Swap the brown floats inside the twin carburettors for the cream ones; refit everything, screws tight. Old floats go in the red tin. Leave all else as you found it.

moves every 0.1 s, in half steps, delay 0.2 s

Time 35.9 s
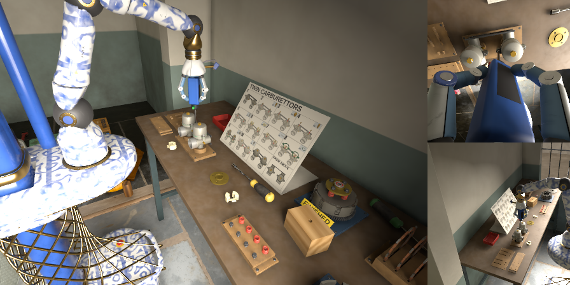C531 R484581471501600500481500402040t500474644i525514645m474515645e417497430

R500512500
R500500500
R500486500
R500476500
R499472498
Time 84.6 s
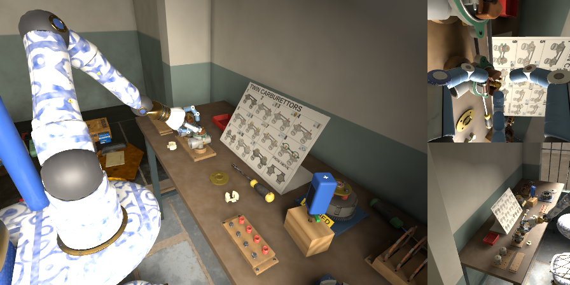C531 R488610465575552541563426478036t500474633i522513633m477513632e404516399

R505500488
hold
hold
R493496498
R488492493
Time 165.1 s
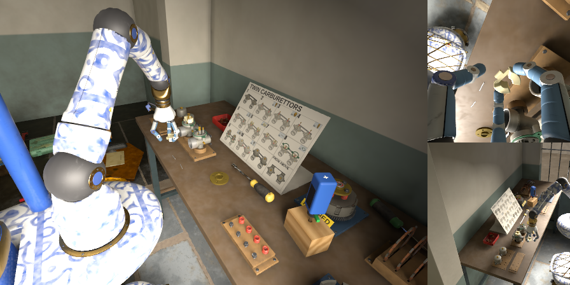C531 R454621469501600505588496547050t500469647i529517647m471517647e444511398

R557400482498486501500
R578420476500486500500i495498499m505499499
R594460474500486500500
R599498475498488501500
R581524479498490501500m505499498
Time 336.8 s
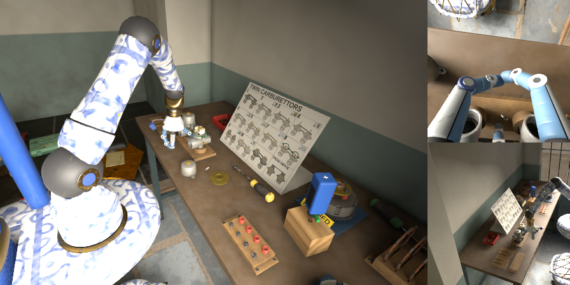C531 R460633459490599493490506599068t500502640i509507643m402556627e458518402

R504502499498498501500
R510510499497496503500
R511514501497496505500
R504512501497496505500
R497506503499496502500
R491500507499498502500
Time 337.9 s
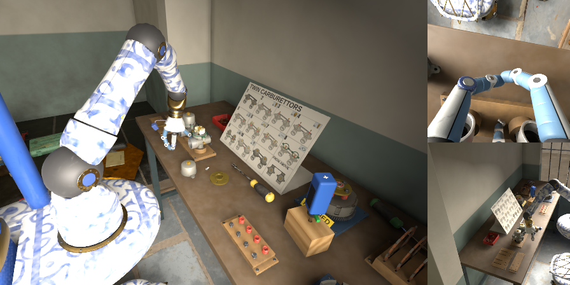C531 R459635460485598488484510598068t500502640i509507643m402556627e460522405

R486492496496496507500
R490492494494496508500
R494490493492496508500
R494488493492498508500
R495488491492498508500
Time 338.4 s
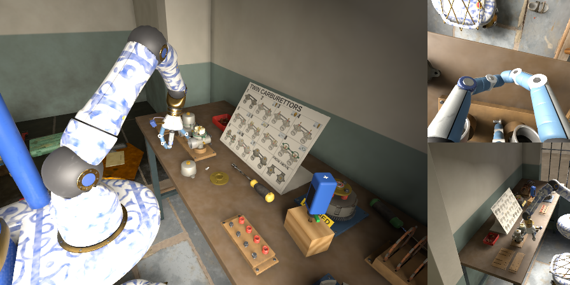C531 R456633459480596482480514597068t500502640i509507643m402557627e461524405

R497490490492496508500
R497490490492496508500
R499490490494498508500
R501490489494498508500
R500494492495498505500
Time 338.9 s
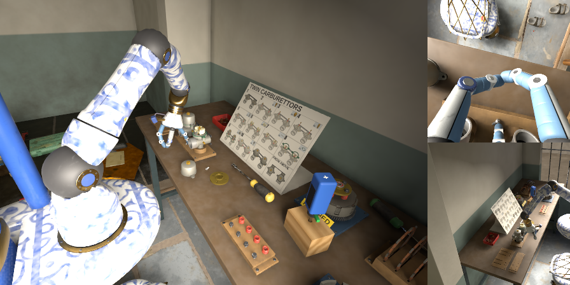C531 R454630457473593475476519595068t500502640i509507643m402556627e463525406

R499498496
hold
hold
hold
hold
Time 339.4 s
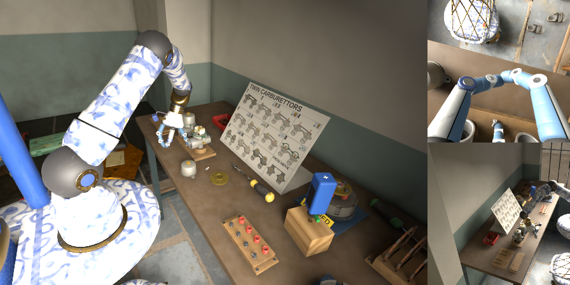C531 R454629455471591472474520595068t500502640i509507643m402556627e464526406

hold
hold
R499488502499504502500
R500476506495506505500
R504476501493508506500
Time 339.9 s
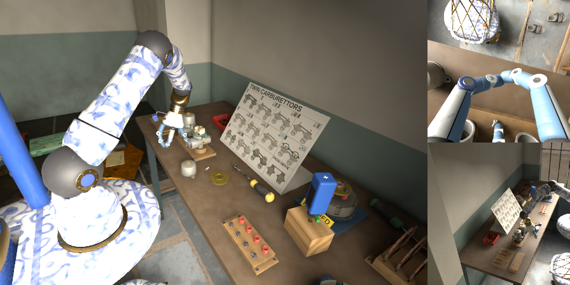C531 R454629455470591472475521595068t500502640i509507643m402556627e464526405

R507482494493508506500
R504492493497506505500
R503504495499504502500
R501510496
R501510498
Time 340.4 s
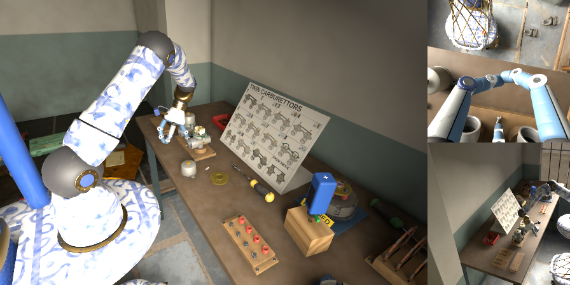C531 R455624455464589471480523595068t500502640i509507643m402556627e466526405

R500506500
hold
R500500500
hold
Rm501499501
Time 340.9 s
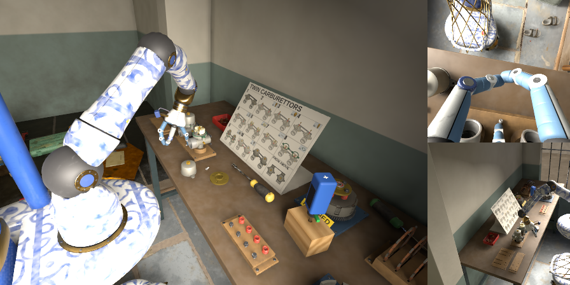C531 R455626455464589471480524595068t500502640i509507643m402556627e466527405

hold
R495500497
R486502496
R475502490m499501499
R463500487m498502498
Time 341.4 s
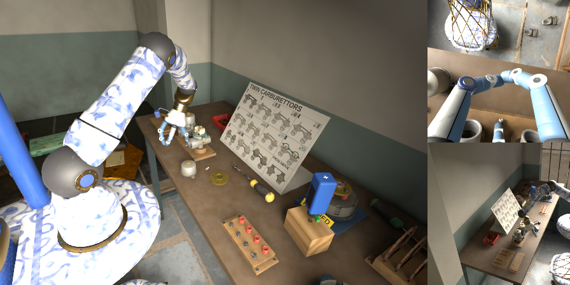C531 R454626454464589471480524595067t500502640i509507643m403556628e465526405

R465492487m498502498
R476480490m500501500
R488480495m501499501
hold
hold
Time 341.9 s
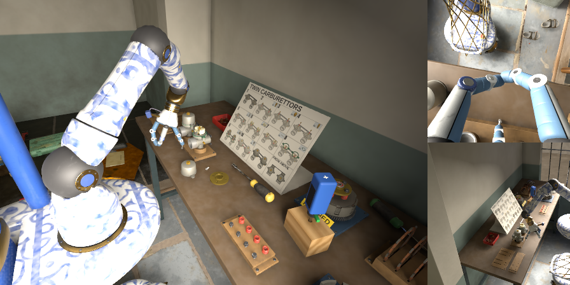C531 R447624452464589471480524595069t500502640i509507643m401558625e462522403

hold
hold
hold
R493506510
R487514522502500499500
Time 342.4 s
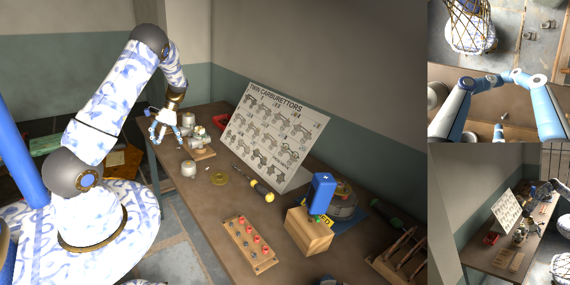C531 R447623451464588470480524595068t500502640i509507643m402557626e462522403

R486518525
R487518520501500498500
R493518510501500498500
R495516505
R498516501502500499500
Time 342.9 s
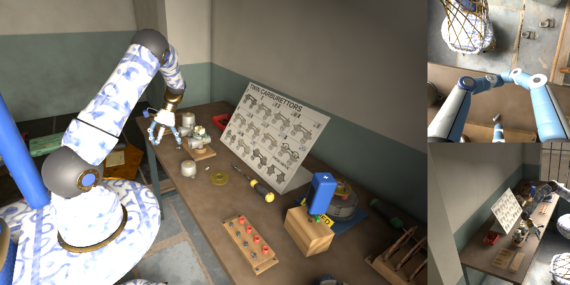C531 R444627456465589471480523595068t500502640i509507643m402557626e461526407

R499516498
R502510493501500498500
R507504488
R506500484m501499501
R504500484
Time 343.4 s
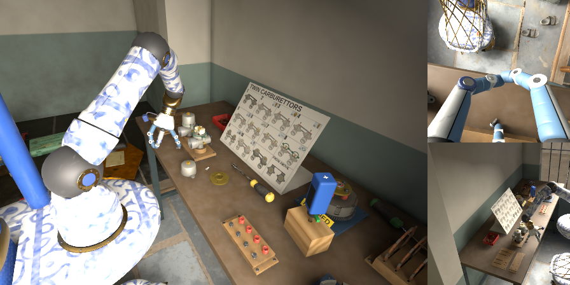C531 R444631456466590472481522596068t500502640i509507643m402557626e461526407

R500500484m502499502
R497500482m501499501
R493500483m500499500
R492500486m499500499
R490500486m497501498
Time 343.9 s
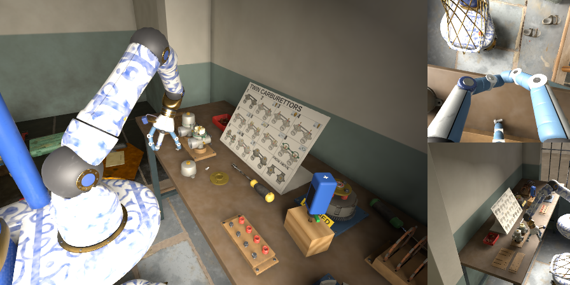C531 R444631451467590472481522596067t500502640i509507643m403556628e462523405

R489498489m496502496
R496490493499496502500m497502497
R505478496497492505500m501500501
R510474497497492505500
R510478497497492503500
